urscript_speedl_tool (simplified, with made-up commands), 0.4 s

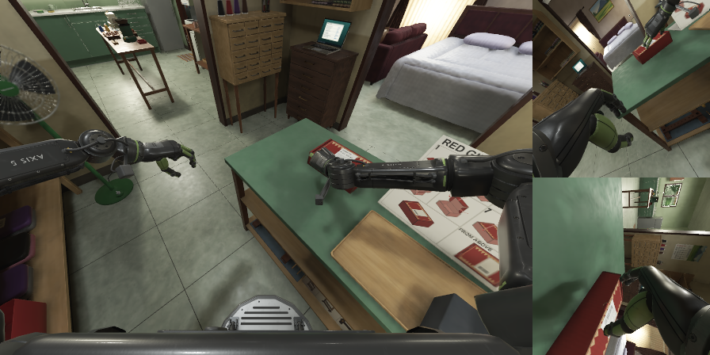R 234 492 489, 56 64 53, -69 0 73, 90, tips 15 -6 124, 24 99 126, 7 99 126, -9 40 66, -22 39 60. L -273 429 414, 19 97 17, -74 25 -63, 40, tips 15 -19 124, 24 -74 125, 6 -75 126, -10 -40 66, -22 -39 59. Base. Head 0 49. Camera 1404, 0 75 66, 100 0 0

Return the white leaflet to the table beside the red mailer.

right: speedl(in_tool([-0.017, 0.001, -0.026, 0.00, 0.00, 0.00]), a=5)
right: rq_move(16)
right: set_thumb([0.000, 0.000, 0.000])
right: set_index([0.000, 0.000, 0.000])
right: set_middle([0.000, 0.000, 0.000])
right: set_ring([0.000, 0.000, 0.000])
right: set_little([0.000, 0.000, 0.000])
left: speedl(in_tool([0.000, 0.000, 0.000, 0.00, 0.00, 0.00]), a=5)
left: rq_move(147)
left: set_thumb([0.000, 0.000, 0.000])
left: set_index([0.000, 0.000, 0.000])
left: set_middle([0.000, 0.000, 0.000])
left: set_ring([0.000, 0.000, 0.000])
left: set_little([0.000, 0.000, 0.000])
set_base([0.000, 0.000, 0.000])
set_head([0.00, 0.00])
